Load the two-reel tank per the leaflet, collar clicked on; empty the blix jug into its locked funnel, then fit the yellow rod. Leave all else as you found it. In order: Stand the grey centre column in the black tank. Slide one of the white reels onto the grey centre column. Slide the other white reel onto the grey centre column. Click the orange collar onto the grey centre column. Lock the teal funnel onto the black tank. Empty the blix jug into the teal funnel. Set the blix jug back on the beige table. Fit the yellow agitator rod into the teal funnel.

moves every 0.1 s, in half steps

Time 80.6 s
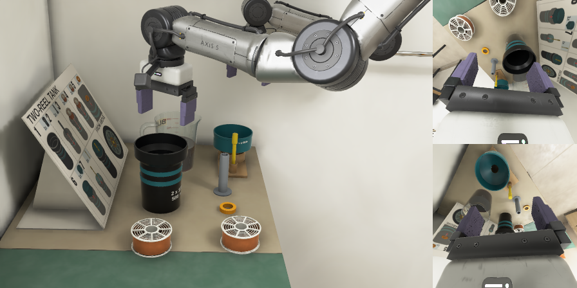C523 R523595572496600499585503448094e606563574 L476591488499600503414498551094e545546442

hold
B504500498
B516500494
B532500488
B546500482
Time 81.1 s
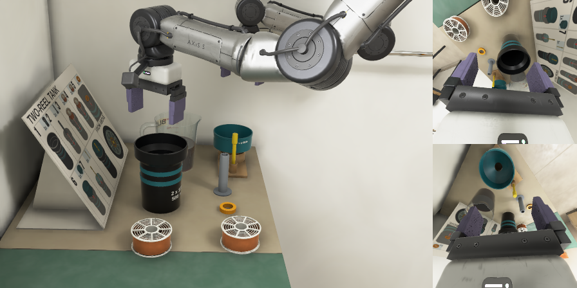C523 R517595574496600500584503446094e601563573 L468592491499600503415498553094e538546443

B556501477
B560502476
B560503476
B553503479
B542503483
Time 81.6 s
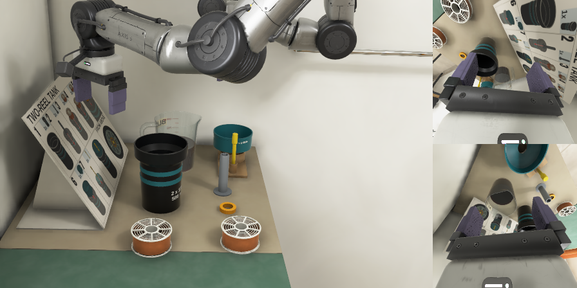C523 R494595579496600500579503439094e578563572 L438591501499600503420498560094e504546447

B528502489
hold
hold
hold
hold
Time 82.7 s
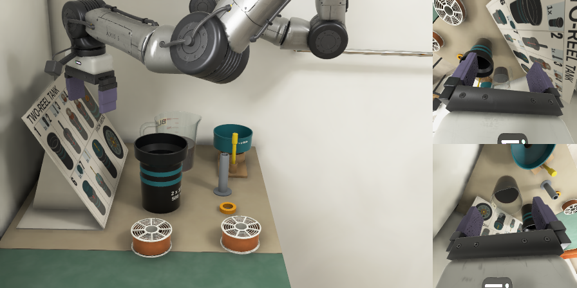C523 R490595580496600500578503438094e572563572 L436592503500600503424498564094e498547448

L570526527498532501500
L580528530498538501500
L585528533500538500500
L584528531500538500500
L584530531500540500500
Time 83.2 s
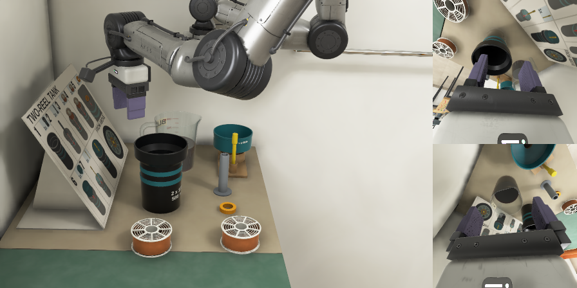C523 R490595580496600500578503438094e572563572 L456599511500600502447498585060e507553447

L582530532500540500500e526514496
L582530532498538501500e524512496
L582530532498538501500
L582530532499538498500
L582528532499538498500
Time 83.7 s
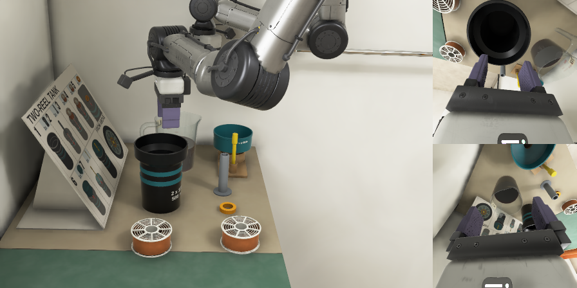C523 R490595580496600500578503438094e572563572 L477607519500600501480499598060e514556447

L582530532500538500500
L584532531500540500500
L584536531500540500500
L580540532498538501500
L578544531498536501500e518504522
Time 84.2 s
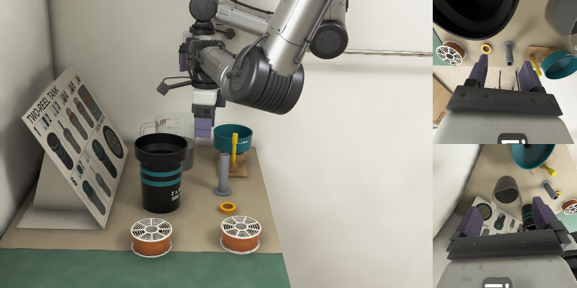C523 R490595580496600500578503438094e572563572 L498616528500600500514500599060e521559450

L563538523500528500500
L543526515500520500500
L524516509500512500500
L513510506500508500500
hold
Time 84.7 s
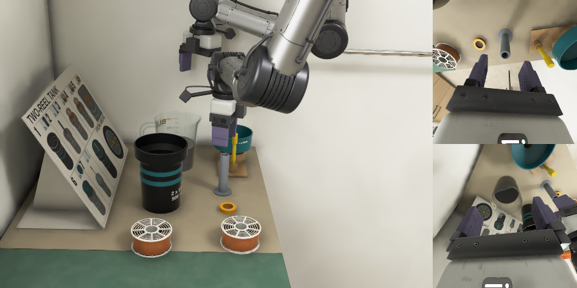C523 R490595580496600500578503438094e572563572 L508622532500600500531500595060e524559454

L503500501
hold
hold
hold
L500512500500500500489
L500528500
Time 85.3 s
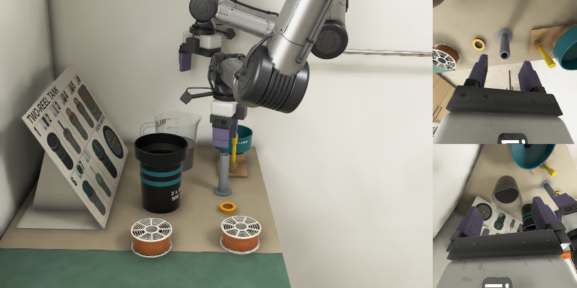C523 R490595580496600500578503438094e572563572 L508624532500600500531500595060e524559454

L502546499
L502554499
L502552499
L500540500
L500526500
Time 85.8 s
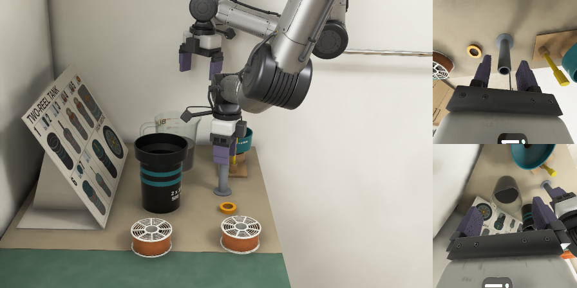C523 R490595580496600500578503438094e572563572 L509636532500600500531500595049e526559458

L500516500
hold
hold
hold
L500500500500498500460
L500500500500498500460
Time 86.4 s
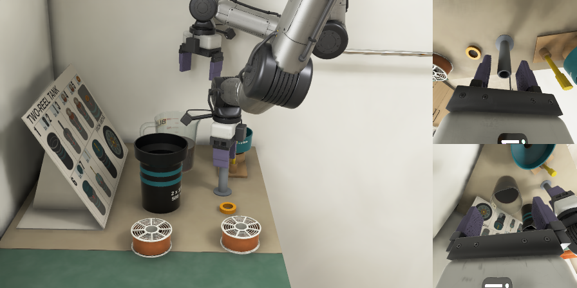C523 R490595580496600500578503438094e572563572 L509637532500600500531500595049e527559459

L500500500500500500460
L500500500500500500460
L500500500500500500464
hold
hold
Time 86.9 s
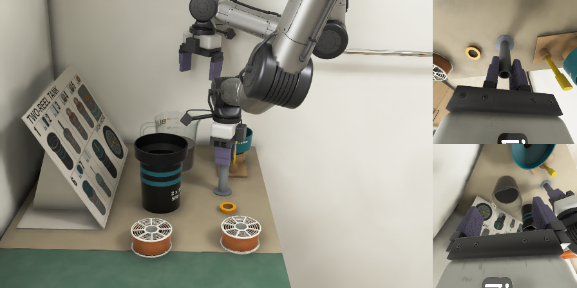C523 R490595580496600500578503438094e572563572 L509637532500600500531500595023e527559459

hold
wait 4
L498486501
L497470499
L492448496
L487432492502500499500e478498465
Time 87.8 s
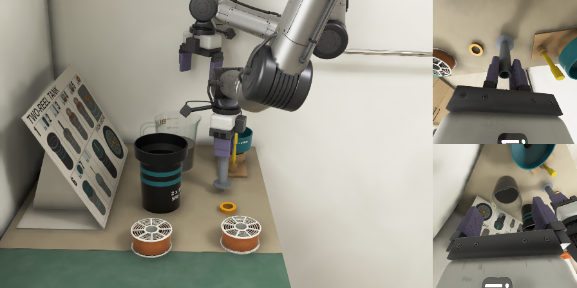C523 R490595580496600500578503438094e572563572 L508629532500600500531500595023e526559456

L477414487503500501500
L466406480501500504500
L461400479501500504500
L460400480503500503500
L459402478
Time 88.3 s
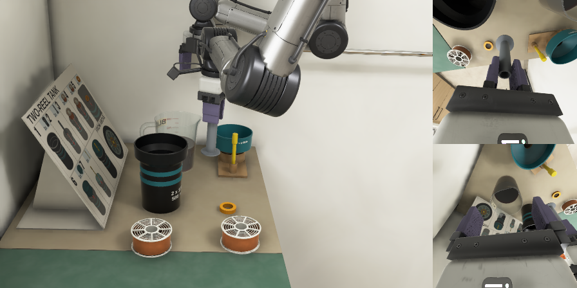C523 R490595580496600500578503438094e572563572 L499605527497600503531498595023e519558446

L456406475503500503500e459484472
L441420469504500505500
L425442458504500507500
L417470454504500507500
L417494454506500506500
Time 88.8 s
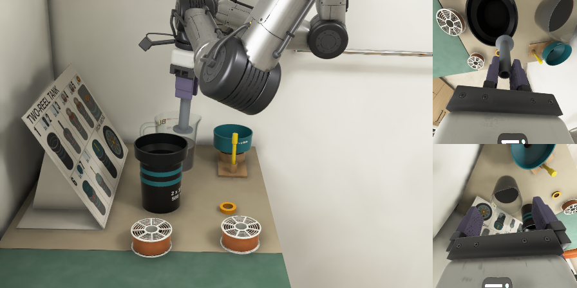C523 R490595580496600500578503438094e572563572 L485590518493600506531496595023e509554437

L431506464506500504500
L453506472503500503500
L474502485501500504500
L485502492
hold
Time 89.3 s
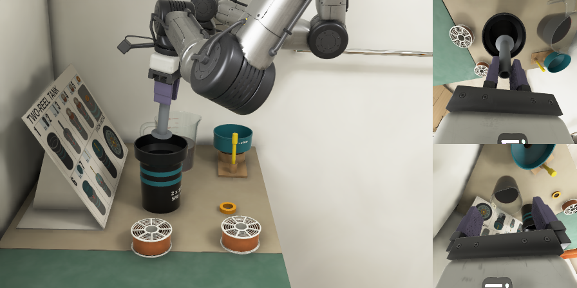C523 R490595580496600500578503438094e572563572 L473591512490599509531495595023e506551431

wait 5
L502500499
hold
hold
hold
L499512503499500498500
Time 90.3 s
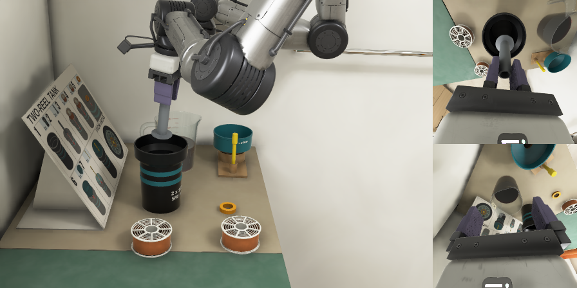C523 R490595580496600500578503438094e572563572 L473591512489599509531495595023e506551431

L497528503496500495500
L496552506493500492500
L492568507491500491500
L492580507490500489500
L492582509492500490500
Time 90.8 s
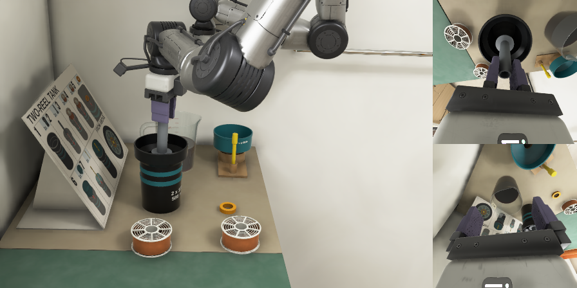C523 R490595580496600500578503438094e572563572 L472605513497600503531498595023e506552437

L496586506494500494500e501502534
L499586503
L498584501
L502582499
L502570499
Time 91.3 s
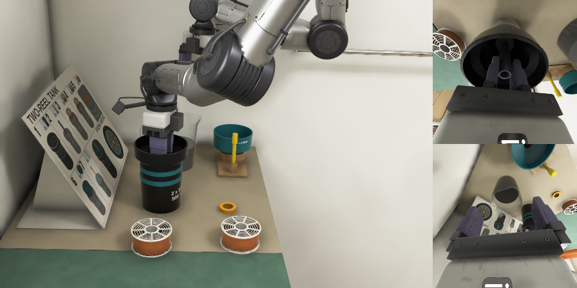C523 R490595580496600500578503438094e572563572 L471627514500600500531500595023e508553446

L500554500
L498538501
L500526500500500500515
hold
L500504500
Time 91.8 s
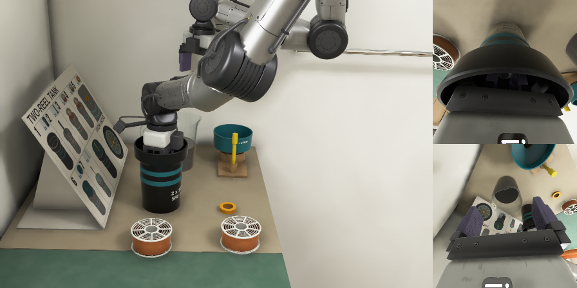C523 R490595580496600500578503438094e572563572 L471636514500600500531500595023e509554451

hold
hold
hold
hold
hold
L500486500
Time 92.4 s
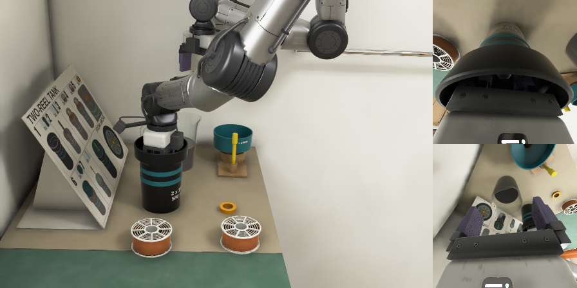C523 R490595580496600500578503438094e572563572 L471636514500600500531500595038e509554452

L500466500
L499438498
L499414498e485494456
L500402494500502500500e480490454
L498408482500504500540
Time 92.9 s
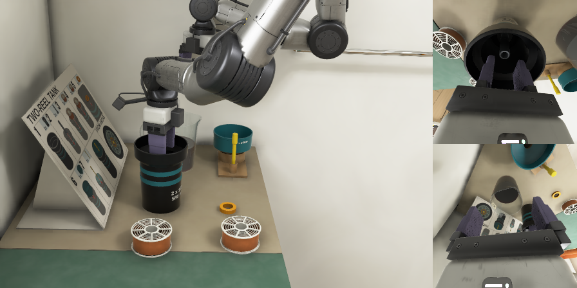C523 R490595580496600500578503438094e572563572 L471619514499600500531500595038e507553443

L499436452499512498540
L497464421499518498540
L495486396499522498540
L496496387500524500540
L497510389500526500540
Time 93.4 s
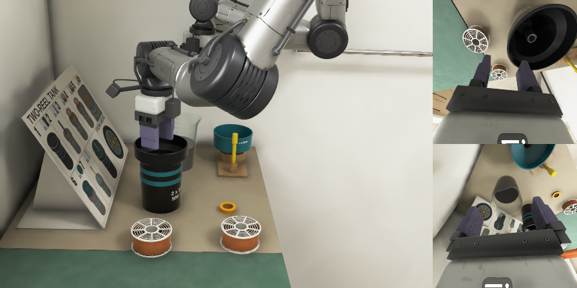C523 R490595580496600500578503438094e572563572 L471610497500600500544500590051e506550421

L497528398500524500539
L497558417499520498500
L498584437499514498500e511498475
L499598458500510500500e509506501
L498596469501508502500
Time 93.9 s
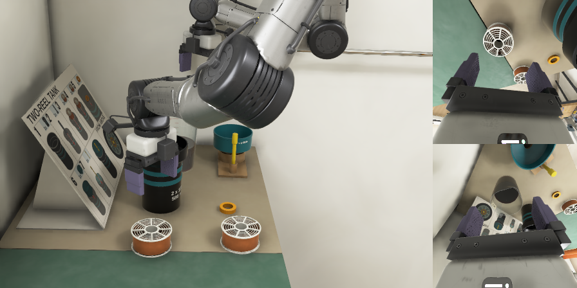C523 R490595580496600500578503438094e572563572 L470626474500600500559500581094e509548410

L501578478
L502554487500502500500
L499530492500502500500
L499516496
L499506498
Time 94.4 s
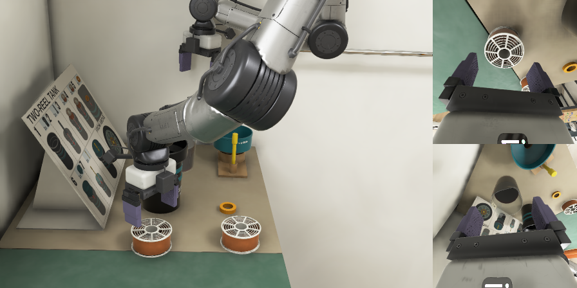C523 R490595580496600500578503438094e572563572 L470639471500600500562500579094e511550414

hold
hold
L500508500
L500520500
L502536499
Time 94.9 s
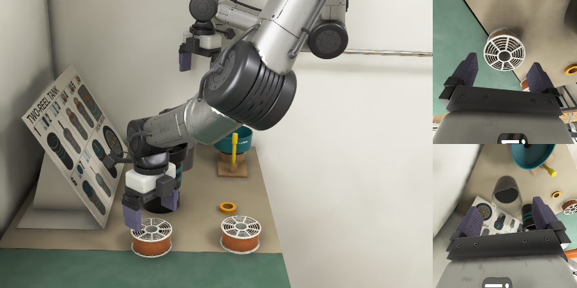C523 R490595580496600500578503438094e572563572 L470641471500600500562500579094e511551415

L501544497
L501540497
L500530500
L500518500
L500510500
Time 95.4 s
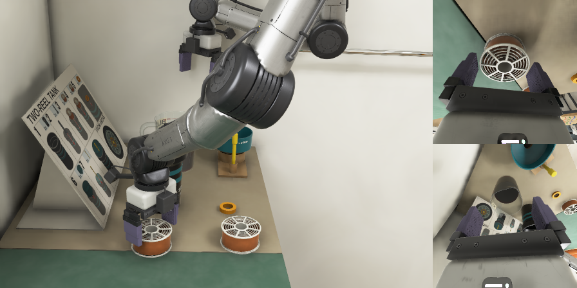C523 R490595580496600500578503438094e572563572 L471650470500600500562499579094e512553421

L500504500
hold
hold
L500500500500500500460
L500500500500500500460
L500500500500500500460
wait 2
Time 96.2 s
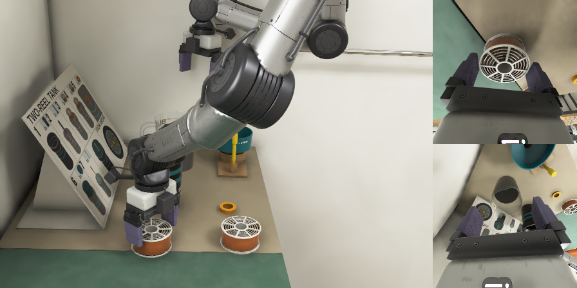C523 R490595580496600500578503438094e572563572 L471650470500600500562500579087e512553421

L500500500500500500460
L500500500500500500490
L500500500500500500490
L500500500500500500490
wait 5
L500486500
L500466500
L499442504
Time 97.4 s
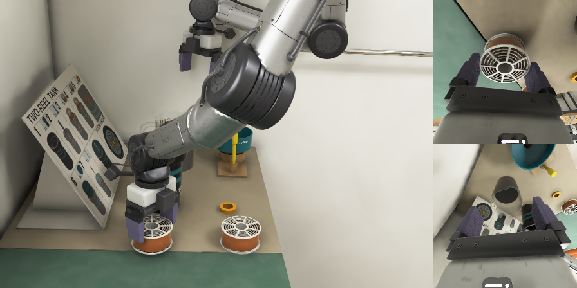C523 R490595580496600500578503438094e572563572 L471647470500600500562500579085e512552419

L501424515
L501406527e484480465
L501396534
L500392538
L501394540
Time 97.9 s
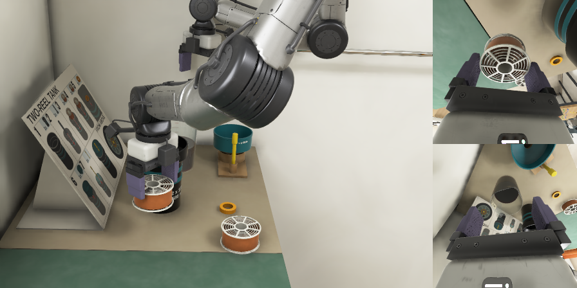C523 R490595580496600500578503438094e572562572 L471624477500600500562500579085e509548411

L501396548
L502404556
L501428580
L503458598
L503488609
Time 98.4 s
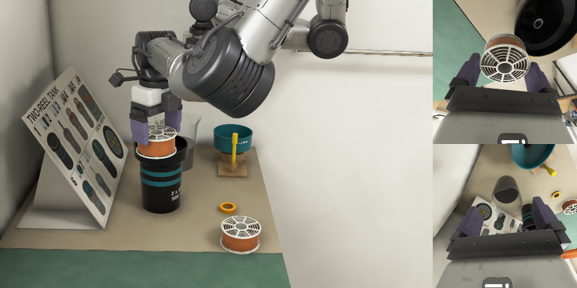C523 R490595580496600500578503438094e572562572 L471603494500600500562500579085e503547419

L503506604e482508597
L503512585
L501508561
L503504533
L502502518
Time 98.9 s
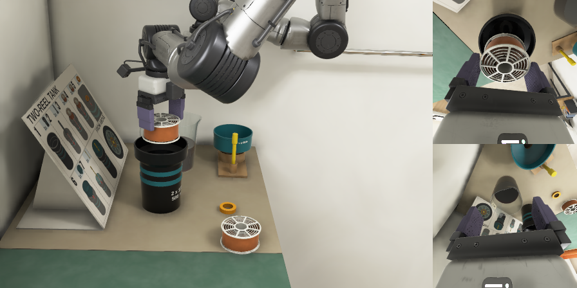C523 R490595580496600500578503438094e572563572 L471605513500600500562500579085e500549437

hold
hold
hold
L500514500
L500532500
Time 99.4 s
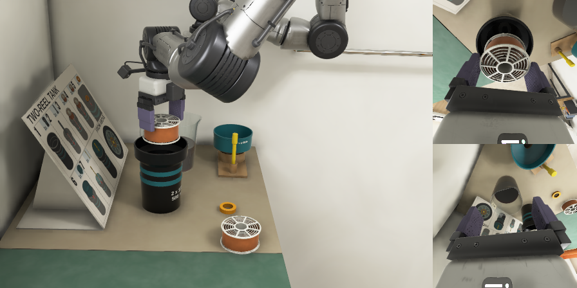C523 R490595580496600500578503438094e572563572 L471607514500600500562500579085e501549438

L502556499
L501566497
L501560497
L498542501
L498530501
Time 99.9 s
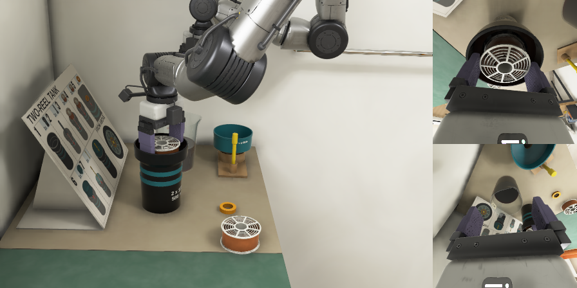C523 R490595580496600500578503438094e572563572 L471620514500600500562500579085e504551442

L500526500500500500510
L502516499500500500503
hold
hold
hold
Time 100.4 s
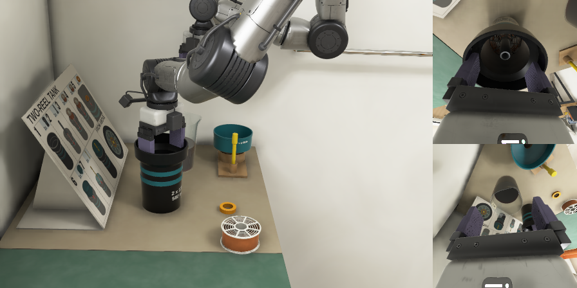C523 R490595580496600500578503438094e572563572 L472623514500600500562500579088e504551443

hold
hold
L500484500
L499468498
L506448492500498500500
L520442483498494501506e495498460
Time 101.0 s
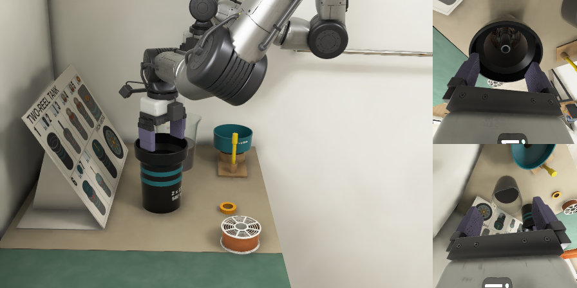C523 R490595580496600500578503438094e572563572 L472615513500600500561500579088e504551440

L547462463500490500500e515506442
L570492443500486500500
L584520430499482498500
L586534429499482498500
L581548433500482500500
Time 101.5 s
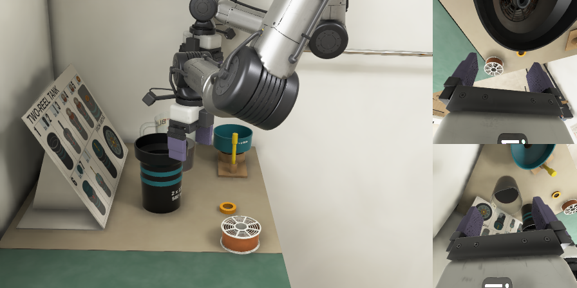C523 R490595580496600500578503438094e572563572 L491617498500600500550500587094e514554424

L578558436500482500500
L577564439500484500500
L575562439500484500500e558504453
L573562440500484500500e555502456
L570558443500486500500e553500461
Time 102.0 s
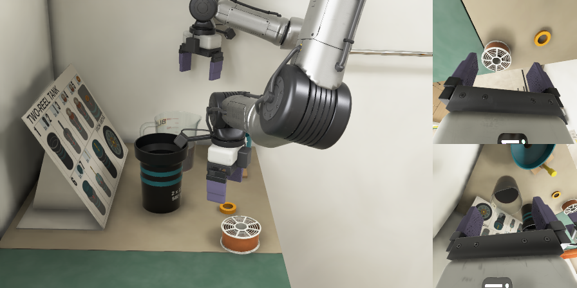C523 R490595580496600500578503438094e572562572 L510632483500600500536500593094e530556411

L556548454500488500500
L539534466500492500500
L519520481
L512510492500498500500
hold
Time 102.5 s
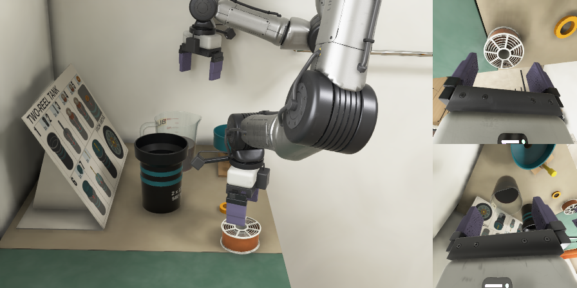C523 R490595580496600500578503438094e572563572 L518639477500600500531500595094e538556406

hold
hold
L500500500
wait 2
L499510498
L499520498
L500534500
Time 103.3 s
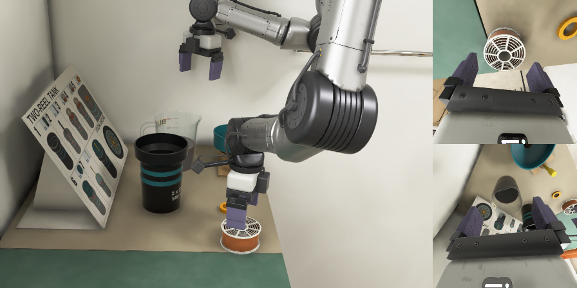C523 R490595580496600500578503438094e572563572 L518642476500600500531500595094e538557407

L498542501
L497540499
L497530499
L499518498
L500510500
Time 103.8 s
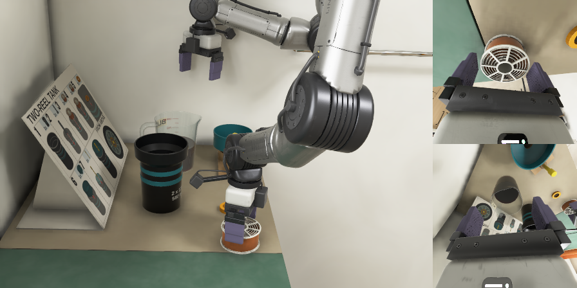C523 R490595580496600500578503438094e572563572 L517650476500600500531500595094e538558411

L500504500
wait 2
L500500500500500500460
L500500500500500500460
L500500500500500500460
hold
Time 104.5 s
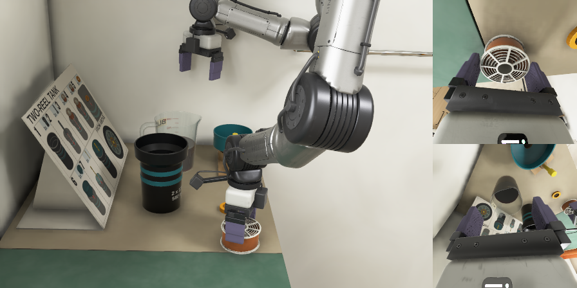C523 R490595580496600500578503438094e572563572 L517650476500600500531500595086e538558411

L500500500500500500460
L500500500500500500490
L500500500500500500490
L500500500500500500490
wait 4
L500486500
L499470503
L490448508
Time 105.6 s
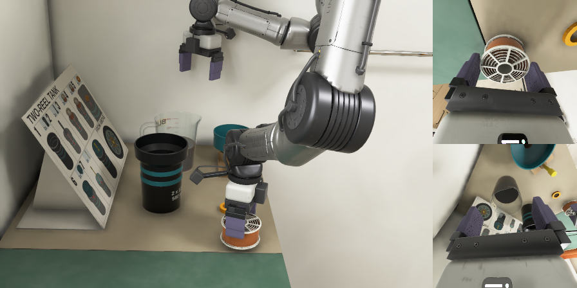C523 R490595580496600500578503438094e572563572 L517646476500600500531500595085e538558410

L480432515e480492484
L465420528e468492494
L454416539e463496508
L447416545e460498518
L446414546e455498523
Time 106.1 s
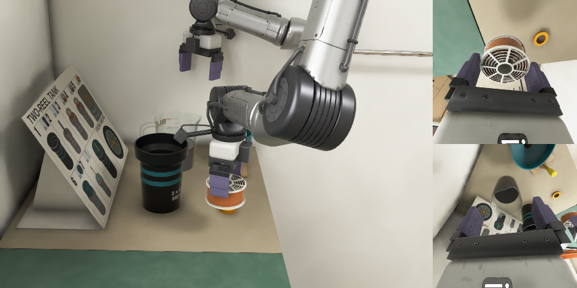C523 R490595580496600500578503438094e572563572 L507625485500600500531500595085e531556409

L446414546
L444414548
L442420549
L437428552
L429450558
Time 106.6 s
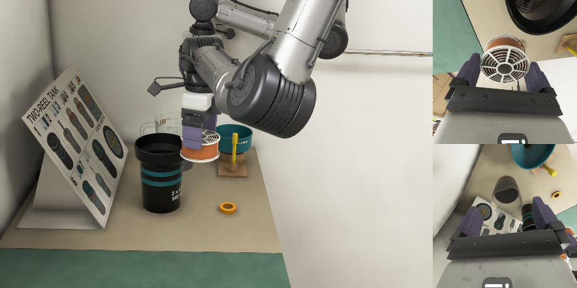C523 R490595580496600500578503438094e572563572 L494607496500600500531500595085e519555418

L422470564
L421492566
L424504563
L441510549
L459506535e472486541
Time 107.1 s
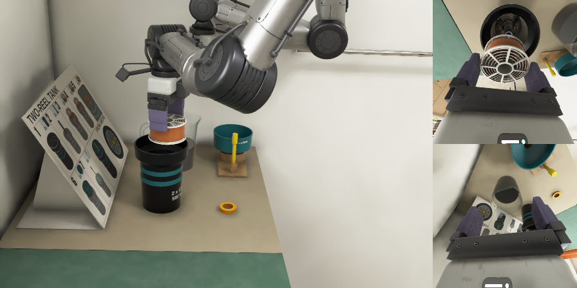C523 R490595580496600500578503438094e572563572 L474604512500600500531500595085e507553436

L477504518
L487502511
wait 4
L500500500
hold
hold
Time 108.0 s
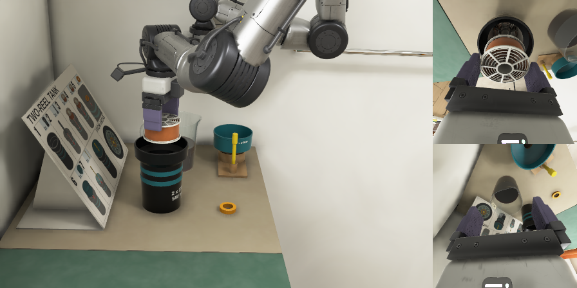C523 R490595580496600500578503438094e572563572 L471605514500600500531500595085e505552439

L500514500
L500532500
L501554502
L501564502500498500500
L500560500
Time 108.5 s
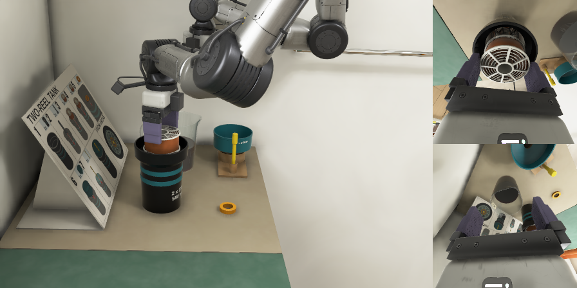C523 R490595580496600500578503438094e572563572 L471615514500600500531500595085e507553442

L501544497500500500500
L500530500
L501524502500500500510
L500516500500500500503
hold
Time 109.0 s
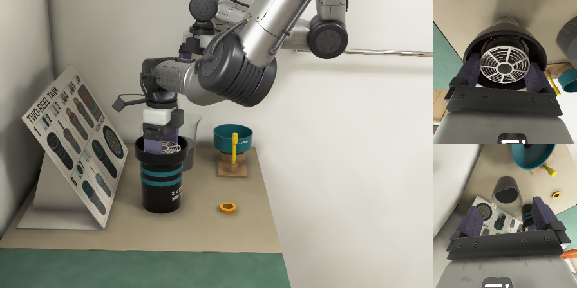C523 R490595580496600500578503438094e572563572 L471623514500600500531500595089e508553445

hold
hold
hold
hold
hold
L500486500
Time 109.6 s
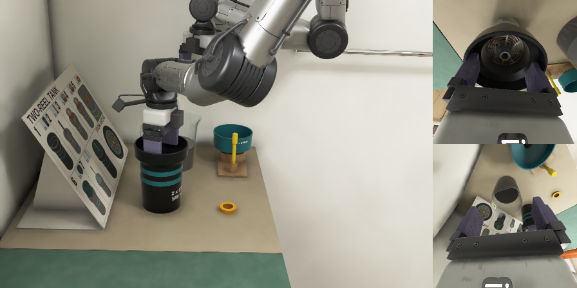C523 R490595580496600500578503438094e572563572 L471623514500600500531500595088e508553445

L500472500
L504452501
L516442499500500500476
L545456496e511506469
L573482491e527514468
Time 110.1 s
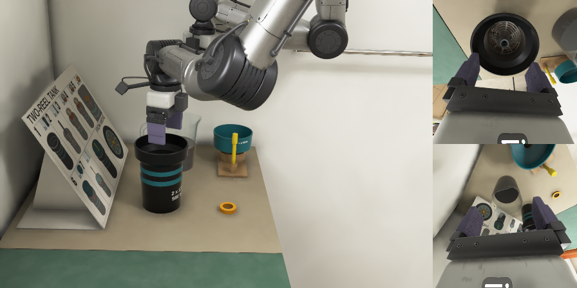C523 R490595580496600500578503438094e572563572 L475612514500600500531500595088e509554440

L593508488e545520470
L597524489e552522474
L592544491e553522482
L582564492e549520490
L567580492
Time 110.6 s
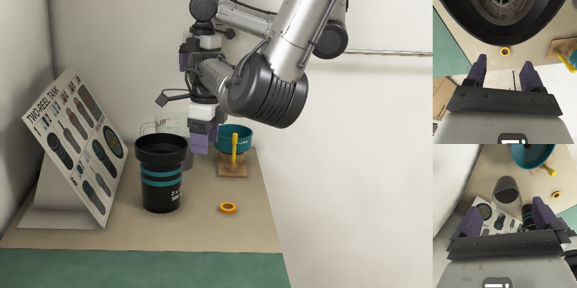C523 R490595580496600500578503438094e572563572 L498620511500600500531500595064e521559434

L554588492
L547586495
L542580494
L533560497
L522542497
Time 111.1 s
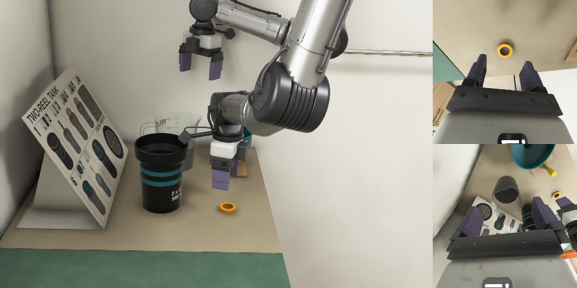C523 R490595580496600500578503438094e572563572 L510641510500600500531500595064e530562438

L512522498
L506512500
L503504501
L500502500
hold
